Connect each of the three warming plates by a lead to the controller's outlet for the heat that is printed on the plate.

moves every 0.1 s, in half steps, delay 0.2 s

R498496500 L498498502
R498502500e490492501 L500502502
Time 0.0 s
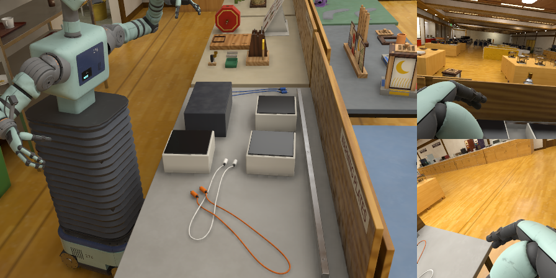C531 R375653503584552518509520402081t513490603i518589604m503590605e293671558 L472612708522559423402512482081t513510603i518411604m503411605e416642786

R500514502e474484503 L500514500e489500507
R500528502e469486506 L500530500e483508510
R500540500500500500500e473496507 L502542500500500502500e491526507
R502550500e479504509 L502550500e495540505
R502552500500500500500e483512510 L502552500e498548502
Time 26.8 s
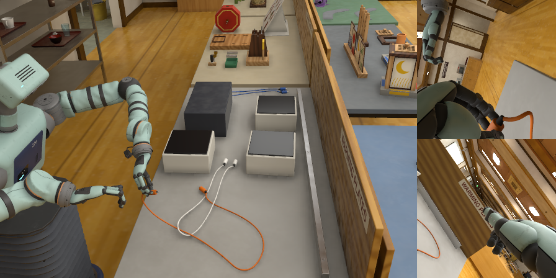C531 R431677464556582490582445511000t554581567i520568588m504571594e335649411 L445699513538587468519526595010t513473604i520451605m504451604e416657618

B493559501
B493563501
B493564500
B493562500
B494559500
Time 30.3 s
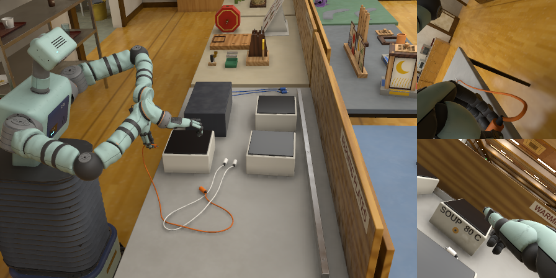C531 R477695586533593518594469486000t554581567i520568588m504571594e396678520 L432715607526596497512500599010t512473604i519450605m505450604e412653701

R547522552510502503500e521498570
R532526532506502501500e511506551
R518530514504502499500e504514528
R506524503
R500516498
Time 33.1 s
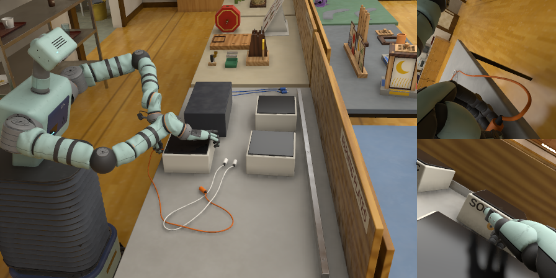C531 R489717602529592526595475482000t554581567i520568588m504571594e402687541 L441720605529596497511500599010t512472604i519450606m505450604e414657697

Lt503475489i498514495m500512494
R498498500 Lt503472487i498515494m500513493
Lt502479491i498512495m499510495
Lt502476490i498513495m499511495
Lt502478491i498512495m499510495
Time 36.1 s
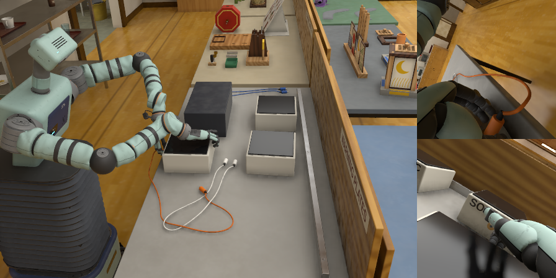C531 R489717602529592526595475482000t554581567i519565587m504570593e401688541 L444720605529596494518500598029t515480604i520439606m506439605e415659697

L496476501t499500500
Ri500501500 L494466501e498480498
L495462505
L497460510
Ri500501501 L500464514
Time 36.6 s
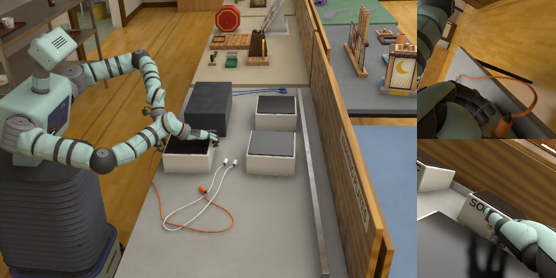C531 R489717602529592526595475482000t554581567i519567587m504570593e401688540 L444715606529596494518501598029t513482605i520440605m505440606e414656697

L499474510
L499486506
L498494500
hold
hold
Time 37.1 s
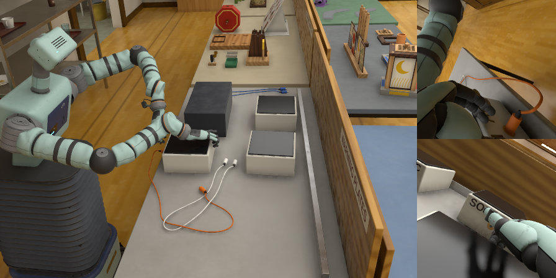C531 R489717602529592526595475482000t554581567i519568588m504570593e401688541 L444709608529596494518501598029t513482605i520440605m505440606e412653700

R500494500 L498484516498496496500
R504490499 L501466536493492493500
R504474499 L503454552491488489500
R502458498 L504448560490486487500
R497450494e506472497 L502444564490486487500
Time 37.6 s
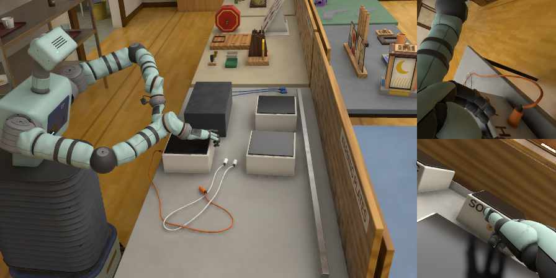C531 R490716602529592526595475482000t554581567i519568588m504570593e401687541 L445704614533594492514503599029t513482605i520440605m505440606e410651705

R491450489500500498500 L502442564488486485500
R474452473496498497500 L504440566488486483500
R460458457489496493500 L505440570490486485500
R450460442487496492500 L503438570492486485500
R443462435485498492500 L502440566492486485500
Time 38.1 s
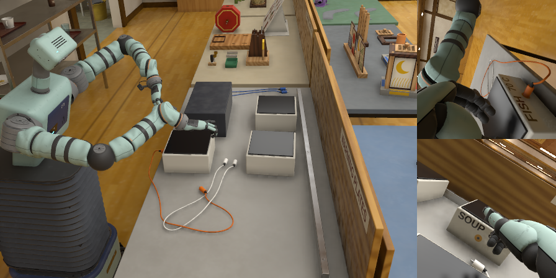C531 R487703598531592524595472483000t554581567i519568588m504570593e402681537 L447689632547587487502513599029t513482605i520440605m505440606e395647722

R439466433485498492500e471488427 L503452552495492491500
R441470433487496492500e467486428 L502466534498496496500
R443474435485496492500e463486432 L500480516
R445476434485498492500
R443474435487498492500
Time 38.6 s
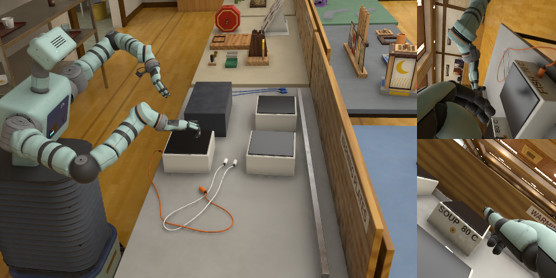C531 R472695580539591513592462491000t554581567i519568588m504570593e394679516 L448677647556582487495519598029t513482605i520440605m505440606e380644733

R441476435487496494500 L498498498
R441474431485496492500
R439472429485496490500
R439472431485498492500
R441474435485498492500
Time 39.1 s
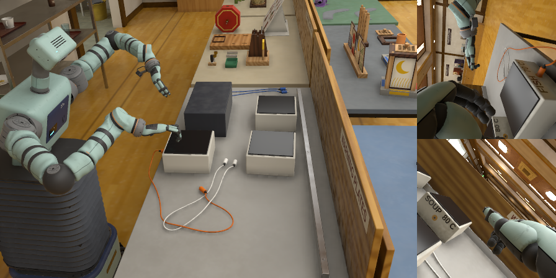C531 R457688562547588502588453499000t554581567i519568588m504570593e381674498 L448676647556582487495519598029t513482605i520440605m505440606e379644733

R443474435487498492500e419458450
R443474435487496492500e410450455
R441472433489498493500e398442461
R441470433491498495500
R453474446
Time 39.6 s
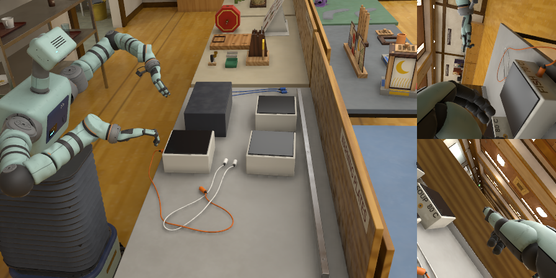C531 R441681543555583493584446508000t554581567i519568588m504570593e358664484 L448676647556582487495519598029t513482605i520440605m505440606e379644733

R467480464498500498500
R484490482
hold
hold
hold
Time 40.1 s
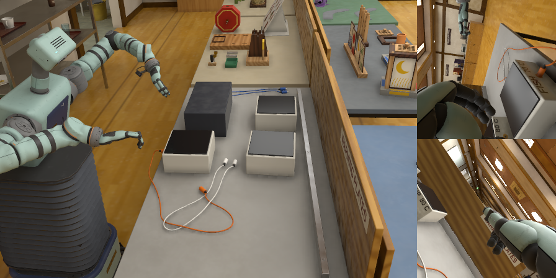C531 R432677533557582490582444511000t554581567i519568588m504570593e336649480 L448676647556582487495519598029t513482605i520440605m505440606e379644733

B500499500
B501494500
B504484500
B506472500
B508461500
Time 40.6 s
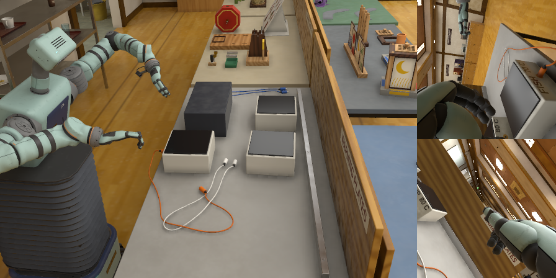C531 R433676532557582490582444511000t554581567i519568588m504570593e336649479 L448676646556582487495519598029t513482605i520440605m505440606e379644732

B511452500
B512445500
B513441500
B513438500
B513438500
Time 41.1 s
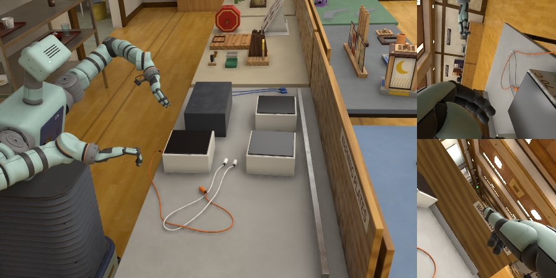C531 R435677505557582490582444511000t554581567i519568588m504570593e338649456 L451676619556582487495519598029t513482605i520440605m505440606e382644709

B513440500
B513444500
B511450500
B509459500
B507469500
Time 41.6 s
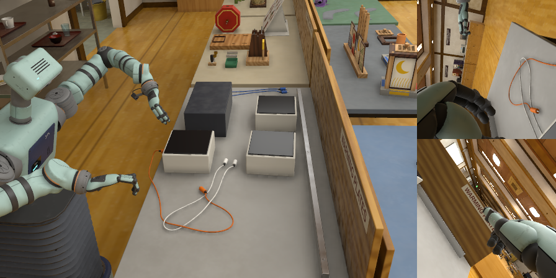C531 R438677471557582490582444511000t554581567i519568588m504570593e342649422 L454676585556582488495518598029t513482605i520440605m505440606e384644675

B504480500
hold
hold
hold
hold
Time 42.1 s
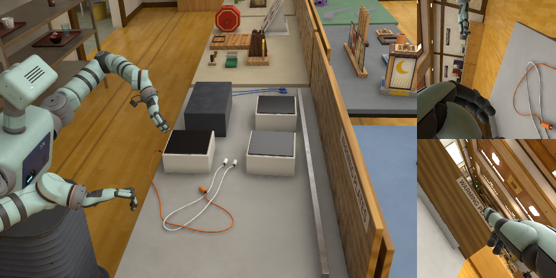C531 R439677459557582490582444511000t554581567i519568588m504570593e343649407 L454676573556582488495518598029t513482605i520440605m505440606e385644660

hold
hold
hold
hold
hold
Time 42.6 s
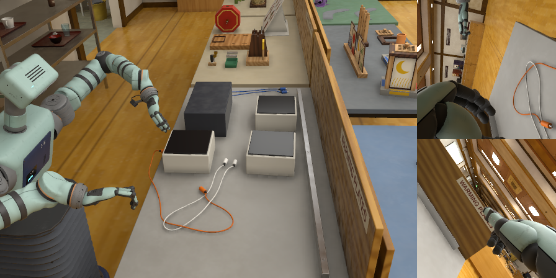C531 R439677460557582490582444511000t554581567i519568588m504570593e343649407 L455676574556582487495519598029t513482605i520440605m505440606e386644660

hold
L501500496500492502500t500499500i500501500
L507506491501482504500
L512514484503470506500
L518518480503460506500
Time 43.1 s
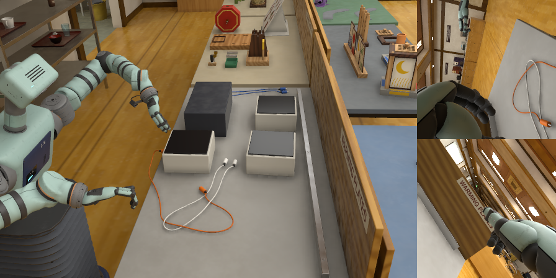C531 R439677460557582490582444511000t554581567i519568588m504570593e343649407 L455677573555583490490518598029t513481605i520440605m505440606e386644660

L523520475501452508500
L525522475499446508500
L525522475499446508500
L525520475499448508500
L523520477497450506500
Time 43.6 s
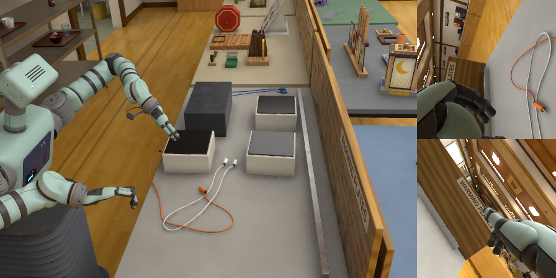C531 R439677460557582490582444511000t554581567i519568588m504570593e343649407 L461683568548587513450515585028t513481605i520441605m505440606e398644651

L522520479497452506500
L524520479497450506500
L525522477497448506500e545492424
L527524476495446507500
L527524476493446507500
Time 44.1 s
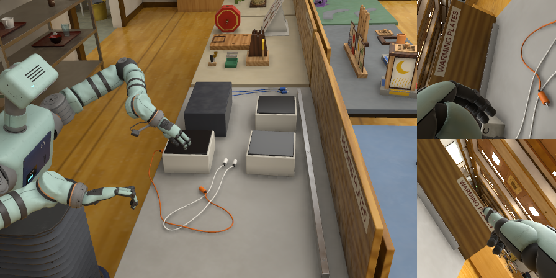C531 R439677460557582490582444511000t554581567i519568588m504570593e343649407 L468690562531590530415512551028t513481605i520441605m505440606e412644635

L526524479493448507500
L524522481493448505500
L524522481492450503500
L524520483492452503500
L524520483492452501500
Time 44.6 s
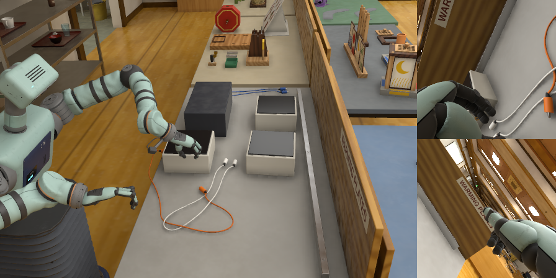C531 R439677460557582490582444511000t554581567i519568588m504570593e343649407 L475697556509594534400508503028t513481605i520441605m505440606e421643613

L524522481492450501500
L524526481490450499500
L524526483490452499500
L519528488494464499500
L511530493496478499500
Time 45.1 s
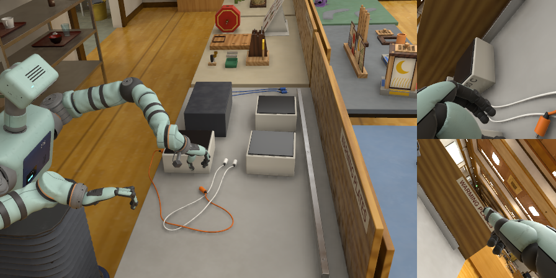C531 R439677460557582490582444511000t554581567i519568588m504570593e343649408 L482705550492596526410504456028t513481605i520441605m505440606e424647593

L504524498498490498500
L498516500
hold
L497500504
L499498504
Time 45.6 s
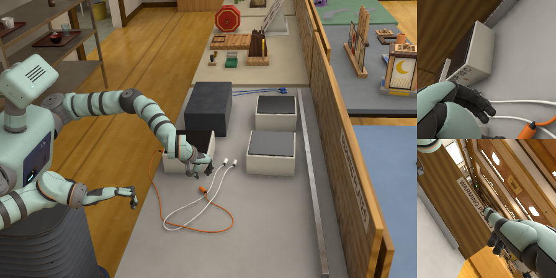C531 R439677460557582490582444511000t554581567i519568588m504570593e343649407 L485712548489597522418503443028t513481605i520441605m505440606e424654583

hold
L498498502
L496510502500498500500
L496526502500496500500
L498540502500494500500
L498550502498494500500
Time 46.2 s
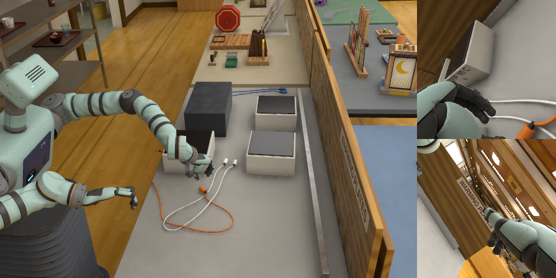C531 R439677460557582490582444511000t554581567i519568588m504570593e343649408 L485713548489597522418504442028t513481605i520441605m505440606e425655583

L499548504
L496538502500498498500
L496524502
L496514502
L496508502
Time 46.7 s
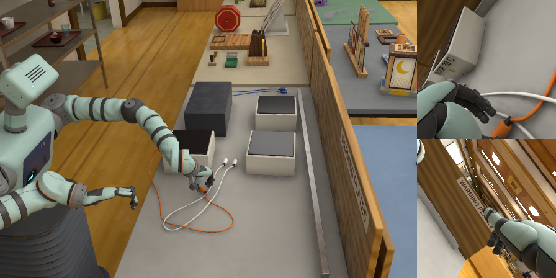C531 R439677460557582490582444511000t554581567i519568588m504570593e343649408 L485726548488597521421503439028t513481605i520441605m505440606e425663581

L496504502
hold
L498504502
Lt500497500i500502500m500503500
Lt500495500i500504501m500506500
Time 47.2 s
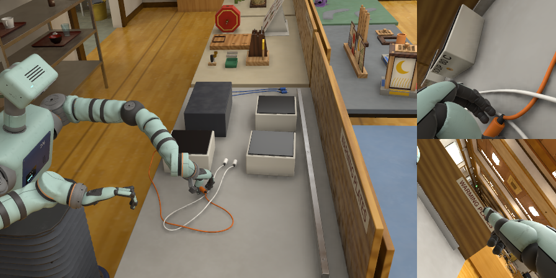C531 R439677460557582490582444511000t554581567i519568588m504570593e343649407 L485728548489597521421504439028t513481605i520441605m505440606e425664580

Lt499495500
Lt499495500i500504500m500506500
Lt500496500i501501500m500506500
Lt500495500m500506500
Lt500497500
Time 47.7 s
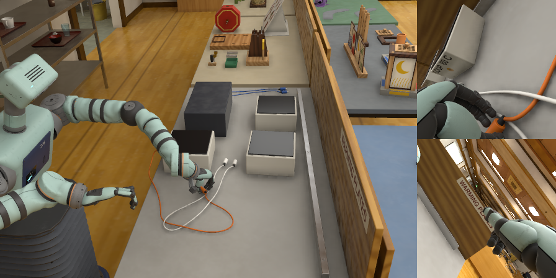C531 R439677460557582490582444511000t554581567i519568588m504570593e343649407 L485728548489597522421505439018t513475605i519442606m505447606e425664580

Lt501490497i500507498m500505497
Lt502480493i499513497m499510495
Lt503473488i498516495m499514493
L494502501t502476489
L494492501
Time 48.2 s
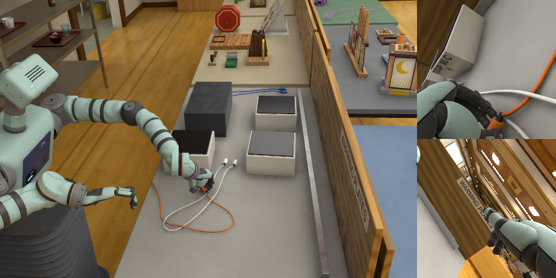C531 R439677460557582490582444511000t554581567i519568588m504570593e343649407 L485728548489597522421505439010t514470604i520445605m505449606e425664580

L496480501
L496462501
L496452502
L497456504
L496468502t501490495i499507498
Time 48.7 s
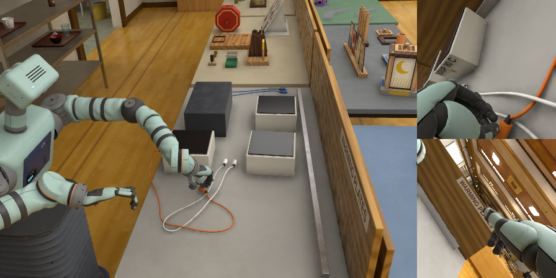C531 R439677460557582490582444511000t554581567i519568588m504570593e343649408 L485723548488597521421504439000t514459600i519452603m505457603e425662581

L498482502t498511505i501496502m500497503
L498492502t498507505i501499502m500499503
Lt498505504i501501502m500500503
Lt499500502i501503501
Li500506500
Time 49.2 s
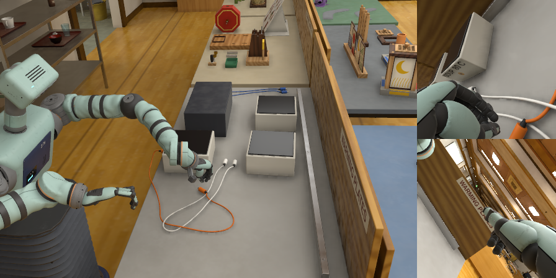C531 R439677460557582490582444511000t554581567i519568588m504570593e343649408 L485718548488597521421504439000t514464604i520450605m505457605e425658582

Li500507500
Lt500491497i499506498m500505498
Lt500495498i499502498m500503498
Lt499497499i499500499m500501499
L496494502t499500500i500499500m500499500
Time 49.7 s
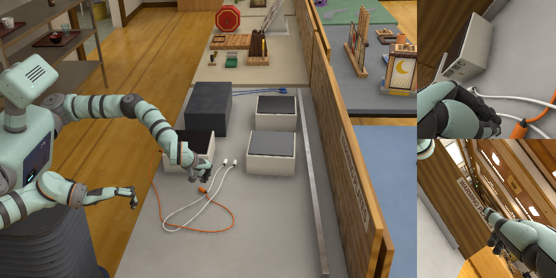C531 R439677460557582490582444511000t554581567i519568588m504570593e343649408 L485718548488597521421504439000t514463605i520456605m505459606e425658582

L496492502t499508500i500493500m500492500
L496490502t499515500i501488500m500485500
L496486502t499517500i500487500m500484500
L499482504
L499482504
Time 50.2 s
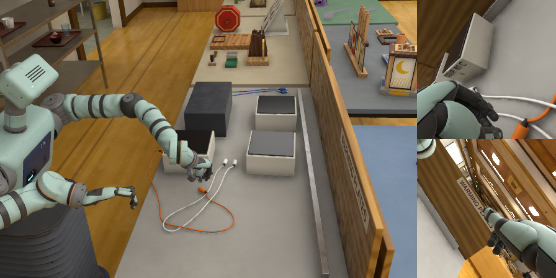C531 R439677460557582490582444511000t554581567i519568588m504570593e343649408 L485716548488597521421504439012t513472605i520447605m505448605e425657582

L496482502
L496484502
L496484502
L496482502
L496484502
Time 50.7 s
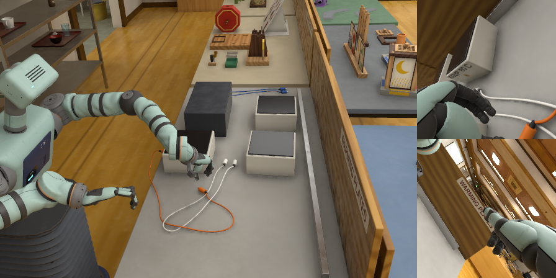C531 R439677460557582490582444511000t554581567i519568588m504570593e343649408 L485712548488597521421504439028t512481605i520441605m505440606e425655583

L498488502
hold
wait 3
L497496504
L497496506
hold
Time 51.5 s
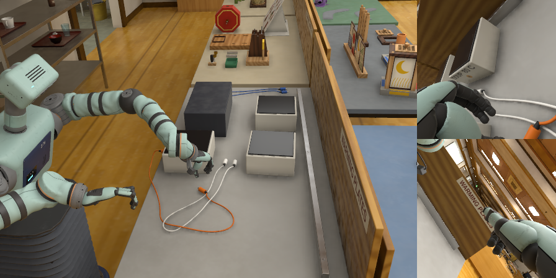C531 R439677460557582490582444511000t554581567i519568588m504570593e343649408 L485710548488597521421504439028t512481605i520440605m505440606e424654583

hold
L496500502
L496512501500496500500
L496528501500488500500
L498546498500480500500
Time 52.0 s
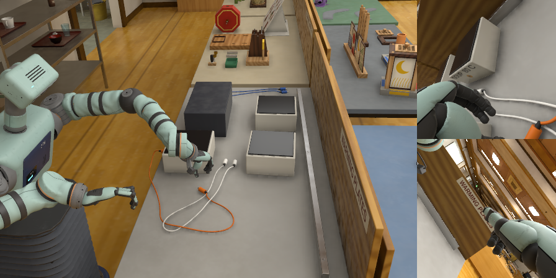C531 R439677460557582490582444511000t554581567i519568588m504570593e343649408 L485710549488597521421504439028t512481605i520440605m505440606e424653583

L498558498500476500500
L496556499500482500500
L496542501
L496528502500498500500
L497518504
